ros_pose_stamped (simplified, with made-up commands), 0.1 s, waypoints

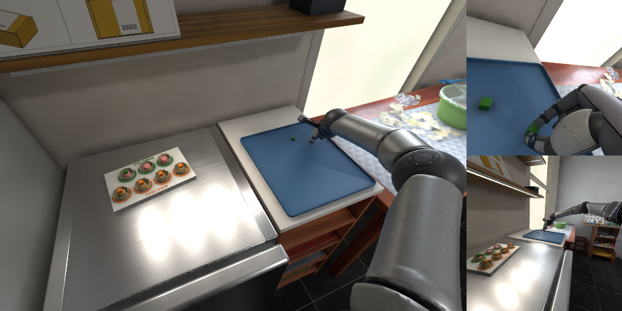R 583 -534 30, 21 15 -96, 58 -82 0, 3, tips 13 27 104, 13 48 106, 5 37 58, -8 34 52. Base. Camera 127 -34 562, 65 -27 -71, -38 -92 0
pose: {position: {x: 0.5832, y: -0.5335, z: 0.0302}, orientation: {x: -0.945, y: -0.300, z: -0.126, w: 0.040}}
gripper: {position: 0.0030}
thumb: {thumb_x: 0.0126, thumb_y: 0.0270, thumb_z: 0.1040}
index: {index_x: 0.0133, index_y: 0.0484, index_z: 0.1056}
middle: {middle_x: 0.0052, middle_y: 0.0369, middle_z: 0.0582}
ring: {ring_x: -0.0083, ring_y: 0.0340, ring_z: 0.0517}
base: {forward: 0.0000, left: 0.0000, turn_left: 0.000}

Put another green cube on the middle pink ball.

pose: {position: {x: 0.5881, y: -0.5059, z: 0.0730}, orientation: {x: -0.945, y: -0.299, z: -0.126, w: 0.040}}
gripper: {position: 0.0013}
thumb: {thumb_x: 0.0127, thumb_y: 0.0296, thumb_z: 0.1033}
index: {index_x: 0.0133, index_y: 0.0463, index_z: 0.1038}
middle: {middle_x: 0.0052, middle_y: 0.0369, middle_z: 0.0581}
ring: {ring_x: -0.0083, ring_y: 0.0340, ring_z: 0.0516}
base: {forward: -0.0004, left: -0.0003, turn_left: 0.000}
